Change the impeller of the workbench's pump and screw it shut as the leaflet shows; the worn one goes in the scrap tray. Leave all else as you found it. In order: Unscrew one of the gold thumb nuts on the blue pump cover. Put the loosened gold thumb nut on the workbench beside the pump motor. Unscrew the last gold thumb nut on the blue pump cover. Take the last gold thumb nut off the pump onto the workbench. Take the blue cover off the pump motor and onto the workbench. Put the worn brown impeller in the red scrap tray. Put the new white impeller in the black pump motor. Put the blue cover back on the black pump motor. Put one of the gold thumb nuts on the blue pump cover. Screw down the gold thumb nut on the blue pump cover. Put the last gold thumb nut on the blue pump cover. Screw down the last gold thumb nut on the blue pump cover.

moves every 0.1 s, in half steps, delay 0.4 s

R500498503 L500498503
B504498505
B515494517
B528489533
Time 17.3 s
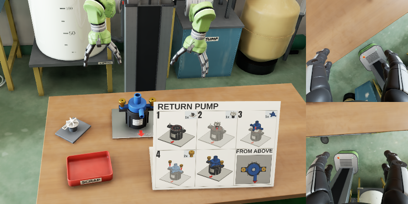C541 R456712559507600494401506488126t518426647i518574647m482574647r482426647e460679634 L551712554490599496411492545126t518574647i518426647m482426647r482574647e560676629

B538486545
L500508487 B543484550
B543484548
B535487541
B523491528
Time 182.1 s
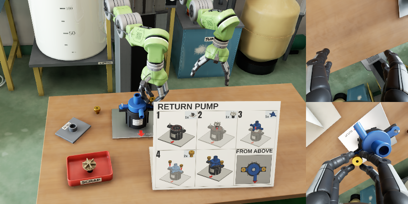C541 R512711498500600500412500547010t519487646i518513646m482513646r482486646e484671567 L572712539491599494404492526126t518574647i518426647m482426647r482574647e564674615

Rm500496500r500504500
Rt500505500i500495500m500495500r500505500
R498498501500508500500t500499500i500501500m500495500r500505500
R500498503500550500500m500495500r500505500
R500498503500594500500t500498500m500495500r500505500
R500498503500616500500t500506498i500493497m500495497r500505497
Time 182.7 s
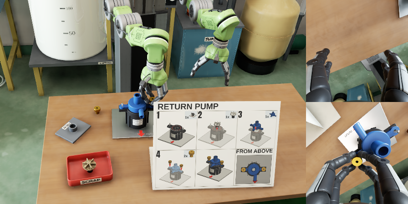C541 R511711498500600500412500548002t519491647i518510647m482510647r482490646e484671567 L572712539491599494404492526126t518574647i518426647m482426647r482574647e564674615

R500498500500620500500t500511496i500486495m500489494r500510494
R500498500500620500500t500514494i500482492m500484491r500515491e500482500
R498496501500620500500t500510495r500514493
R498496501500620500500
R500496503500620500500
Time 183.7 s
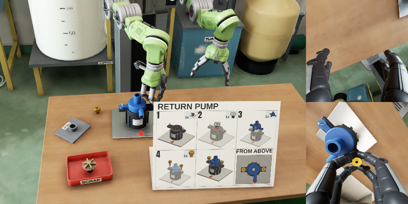C541 R511712498500600500575500566000t519494645i518506645m482506646r482495645e484662569 L572712539491599494404492526126t518574647i518426647m482426647r482574647e564674615

R500496503500620500500e502498496
R500498503500620500500e502498493
R500498503500620500500e502500496
R500496503500620500500e500498497
R500496503500620500500e500498497
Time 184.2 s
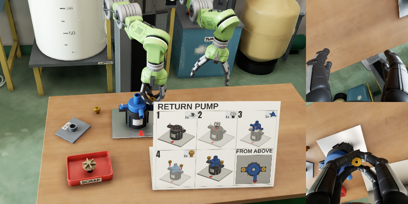C541 R511712498500600500596500471000t519494646i518506645m482506646r482495645e483662569 L572712539491599494404492526126t518574647i518426647m482426647r482574647e564674615

R500498503499620498500e500502497
R500496503499620498500e500500497
R500496503500622500500e502498496
R500498503500622500500e502500496
R501496504500620500500e502500496
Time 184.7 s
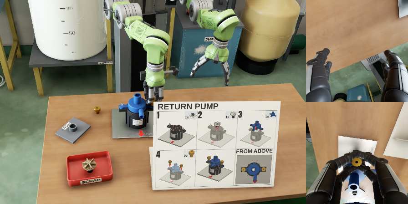C541 R511712497500600500516500401000t519494646i518506645m482506646r482495645e484661569 L572712539491599494404492526126t518574647i518426647m482426647r482574647e564674615

R501496504500620500500e502498496
R501498502500620500500e502496496
R501496502498612501500e502496499
R501496502498570501500
R501498502500526500500
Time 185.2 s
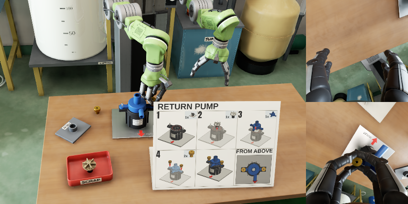C541 R511712498500600501418500443000t519495646i518506645m482506646r482495645e483662569 L572712539491599494404492526126t518574647i518426647m482426647r482574647e564674615

hold
hold
R500496503
R501494502t500505497i500491496m500490495r500508496
R501490502t500498499i500500499m500500498r500499499
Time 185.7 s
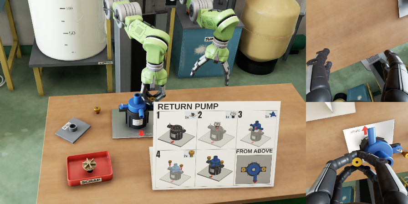C541 R511712498500600500400500505000t519495645i518506645m482506646r482495645e483661569 L572712539491599494404492526126t518574647i518426647m482426647r482574647e564674615

R501486502500492500500t500492501i500507501m500507500r500492501
R501484502500450500500i500507501m500507501r500492501
R500486503500404500500t500494501i500507501m500507501r500493501
R498494504500382500500i500503501m500504501e502524493 Le500498497
R500498503500380500500m500501500r500499500
R498500501500380500500
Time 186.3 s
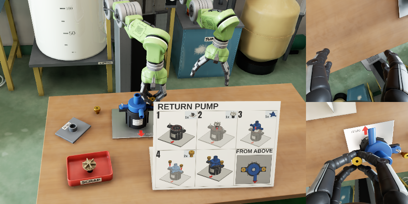C541 R512710497500600500400500490006t519488646i518511646m482511646r482489646e484660568 L572712539491599494404492526126t518574647i518426647m482426647r482574647e564674615

R498496501500380500500
R498500504500380500500
R500500503500380500500e500508497
R500500503500380500500
R500498503500380500500e502500496
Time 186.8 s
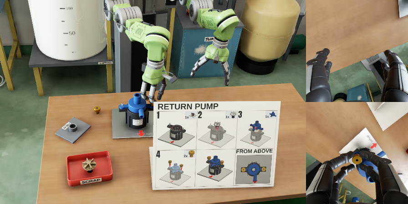C541 R511709497500600500454500411012t519486646i518514647m482514646r482486646e484665567 L572712539491599494404492526126t518574647i518426647m482426647r482574647e564674615

R500498503500380500500
R500498503500380500500e502500496
R500500503500380500500e502498496
R498498501500382500500e502498496
R498498501500380500500e502500496
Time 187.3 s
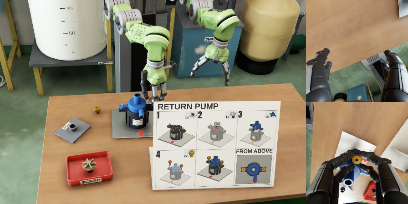C541 R512709498500600500569500427012t519486646i518514647m482514646r482486646e484668567 L572712539491599494404492526126t518574647i518426647m482426647r482574647e564673615

R500498503500380500500e502498496
R500498503500380500500e503500497
R500498503500380500500e503500497
R500498503500378500500e503500497
R500498503500380500500e502498499
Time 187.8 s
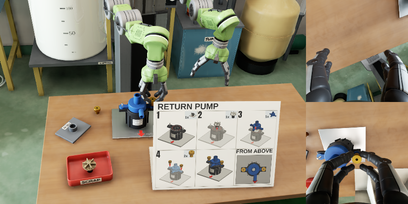C541 R511709497500600500598500520012t519486646i518514647m482514646r482486646e484668567 L572712539491599494404492526126t518574647i518426647m482426647r482574647e564673615

R500500503500380500500e503502497
R500500503499380498500e502504499
R500504503499380498500e500504500
R498508501497380500500
R498512504498380501500
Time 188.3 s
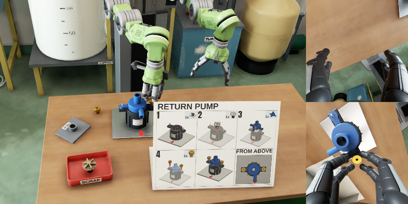C541 R511709497500600501525499597012t519486646i518514647m482514646r482486646e484667567 L572712539491599494404492526126t518574647i518426647m482426647r482574647e564673615

R500508503500388500500
R500502503500430500500
R498498501500474500500
hold
hold
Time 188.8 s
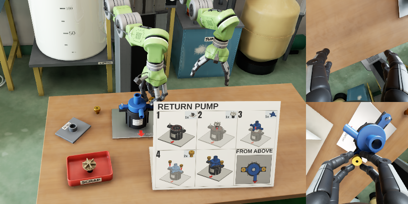C541 R511712498500600500418500557012t519486646i518514647m482514646r482486646e484672566 L572712539491599494404492526126t518574647i518426647m482426647r482574647e564673615

R497500503t500502500i500497500m500498500r500502500
Rt500504500i500495500m500495500r500504500
Ri500495500r500504500
Rt500504500i500495500m500495500r500505500
Rt500504500i500500499m500495500r500505500
Rt500504500m500495500r500505500
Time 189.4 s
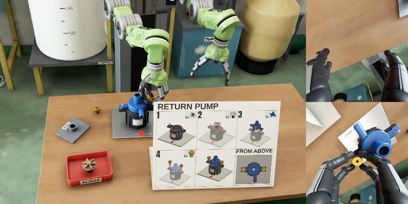C541 R512712498500600500412500547009t519487646i518512647m482513646r482487646e485672566 L572712539491599494404492526126t518574647i518426647m482426647r482574647e564673615

R500498503500508500500t500504501i500501500r500499500
R500498503500550500500t500502499i500495499m500496498r500504498
R500498503500594500500t500506497i500488496m500490495r500510495
R498498501500616500500t499510494i500483492m500484491r500517492
R500498503498620501500t499511494i500483492m500483491r500517492
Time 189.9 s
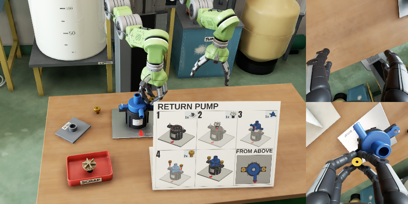C541 R511712498500600501412500548001t519493647i518509646m482507647r482492647e484673566 L572712539491599494404492526126t518574647i518426647m482426647r482574647e564673615

R500498503498620501500
R501496502500620500500
R500496500499620498500i500488494
R498496501500620500500t500508496m500486493
R500496503500620500500e500484500
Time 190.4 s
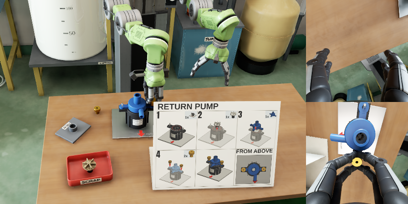C541 R511712498500600500485500599000t519496645i518503645m482503645r482497645e484668567 L572712539491599494404492526126t518574647i518426647m482426647r482574647e564673615

R500496503500620500500r500512494e502494499
R500496503500620500500e502498499
R500498503500620500500
R500496503500620500500e502496496
R500496503500620500500e502502496
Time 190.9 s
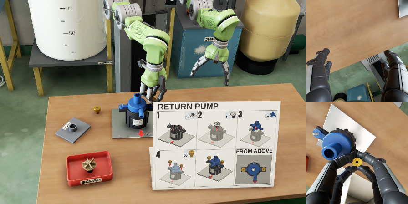C541 R511712498500600500588500547000t519496645i518502645m482504645r482497645e483662569 L572712539491599494404492526126t518574647i518426647m482426647r482574647e564673615

R500496503500620500500e502500496
R500496503500622500500e502498496
R500498503500622500500e502500496
R500496503500620500500e502498496
R500496503500620500500e500498497
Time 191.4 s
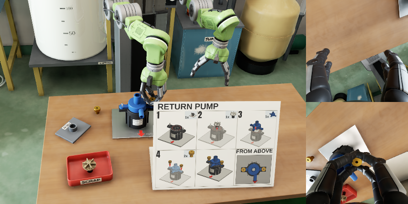C541 R511712498500600500587500451000t519496645i518502645m482504645r482497645e483662569 L572712539491599494404492526126t518574647i518426647m482426647r482574647e564674615

R500496503500620500500e500500497
R500496503500620500500e500500497
R500496503500620500500e500498497
R501498504498622501500e502500499
R501498504498622501500e502502499
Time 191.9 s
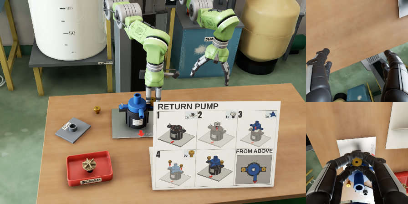C541 R511712497500600500493500400000t519496645i518502645m482504645r482497645e484661569 L572712539491599494404492526126t518574647i518426647m482426647r482574647e564674615

R501496502499620498500e500496497
R501496502499612498500
R501498502500570500500
R501498502500526500500
Rt499506498i500490495m500487494r500510495
